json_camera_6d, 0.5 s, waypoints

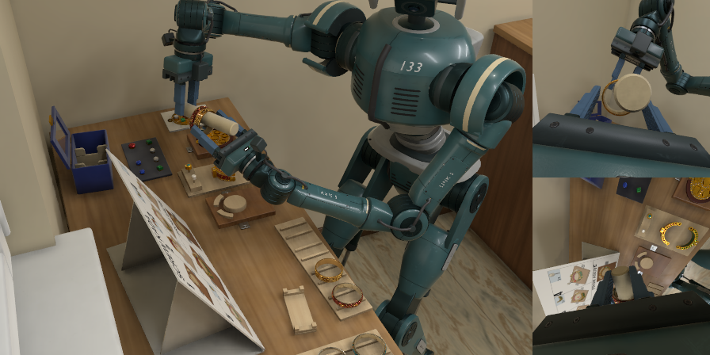R -180 -156 1433, -12 89 45, 59 -30 75, 29. L -126 -118 1412, -72 -66 19, 61 -48 64, 71. Base. Camera 1007, -1 -80 -60
{"right": {"position": [-0.180, -0.156, 1.433], "rotation": [-0.797, -0.355, 0.489, 0.593, -0.299, 0.748], "gripper": 0.029}, "left": {"position": [-0.126, -0.118, 1.412], "rotation": [0.331, -0.576, -0.747, 0.607, -0.477, 0.636], "gripper": 0.071}, "base": [0.000, 0.000, 0.000]}

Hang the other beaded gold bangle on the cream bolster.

{"right": {"position": [-0.180, -0.157, 1.433], "rotation": [-0.797, -0.354, 0.490, 0.593, -0.299, 0.748], "gripper": 0.000}, "left": {"position": [-0.114, -0.110, 1.406], "rotation": [0.330, -0.576, -0.748, 0.606, -0.478, 0.635], "gripper": 0.078}, "base": [0.000, 0.000, 0.000]}
